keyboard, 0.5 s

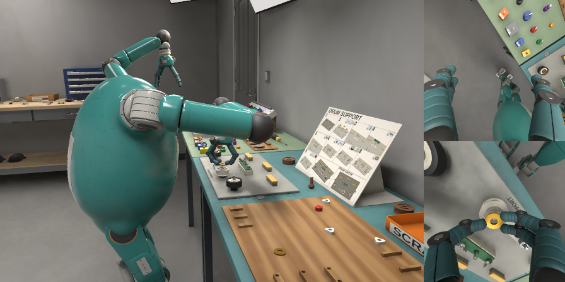R 32 410 1267, -1 100 2, -88 -2 47, 21, tips 0 -21 129, 12 17 131, -12 17 131. L -232 120 1758, 4 100 3, 87 -2 -50, 126, tips 0 75 145, 12 -74 147, -12 -74 147. Base. Camera 469, -1 24 97, 100 2 0

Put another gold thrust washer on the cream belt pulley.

R> a1 f11 x15
